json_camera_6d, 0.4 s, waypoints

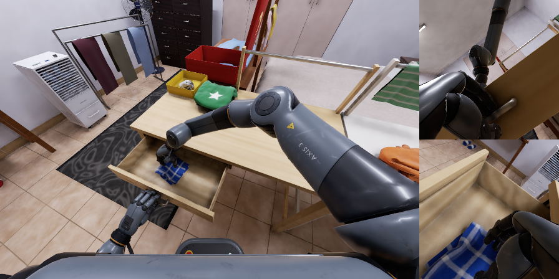R -192 118 691, 13 73 67, -90 -19 38, 45, tips 16 16 124, 26 77 125, 6 77 125, -15 77 121. L -219 249 584, 36 -20 91, -23 93 30, 22, tips 17 -27 124, 25 -66 125, 6 -66 125, -14 -66 121. Base. Head 0 50. Camera 1308, 0 -64 -77
{"right": {"position": [-0.192, 0.118, 0.691], "rotation": [-0.406, 0.656, -0.636, -0.905, -0.190, 0.382], "gripper": 0.045, "thumb": [0.016, 0.016, 0.124], "index": [0.026, 0.077, 0.125], "middle": [0.006, 0.077, 0.125], "ring": [-0.015, 0.077, 0.121]}, "left": {"position": [-0.219, 0.249, 0.584], "rotation": [0.905, 0.316, -0.285, -0.231, 0.927, 0.296], "gripper": 0.022, "thumb": [0.017, -0.027, 0.124], "index": [0.025, -0.066, 0.125], "middle": [0.006, -0.066, 0.125], "ring": [-0.014, -0.066, 0.121]}, "base": [0.000, 0.000, 0.000], "head": [-0.001, 0.872]}

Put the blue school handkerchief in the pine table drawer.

{"right": {"position": [-0.192, 0.131, 0.715], "rotation": [-0.406, 0.657, -0.635, -0.905, -0.191, 0.381], "gripper": 0.045, "thumb": [0.017, 0.016, 0.124], "index": [0.026, 0.078, 0.125], "middle": [0.006, 0.079, 0.125], "ring": [-0.015, 0.077, 0.121]}, "left": {"position": [-0.219, 0.249, 0.584], "rotation": [0.905, 0.316, -0.285, -0.231, 0.927, 0.294], "gripper": 0.024, "thumb": [0.017, -0.027, 0.124], "index": [0.025, -0.066, 0.124], "middle": [0.006, -0.068, 0.125], "ring": [-0.015, -0.066, 0.121]}, "base": [0.000, 0.000, 0.000], "head": [0.000, 0.872]}
